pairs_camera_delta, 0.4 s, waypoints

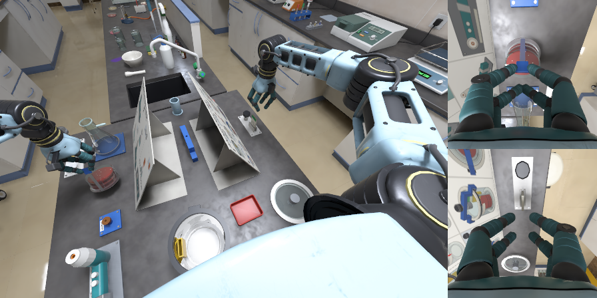R 151 -186 706, 0 58 81, 91 -33 24, 21, tips 19 -18 131, 19 19 131, -19 19 131, -19 -19 131. L -459 52 558, 0 58 81, -93 31 -22, 13, tips 19 14 130, 19 -15 131, -19 -4 126, -19 5 126. Base. Camera 1543, 0 -58 -82

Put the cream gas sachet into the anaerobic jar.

R: position x=+1 y=+30 z=+43 grip=+1 thumb thumb_x=+0 thumb_y=+0 thumb_z=+0 index index_x=+0 index_y=+0 index_z=+0 middle middle_x=+0 middle_y=+0 middle_z=+0 ring ring_x=+0 ring_y=+0 ring_z=+0 | L: position x=+0 y=-1 z=-1 grip=-13 thumb thumb_x=+0 thumb_y=-26 thumb_z=-14 index index_x=+0 index_y=+40 index_z=-28 middle middle_x=+0 middle_y=+27 middle_z=-20 ring ring_x=+0 ring_y=-27 ring_z=-19 | base forward=+0 left=+0 turn_left=+0.0
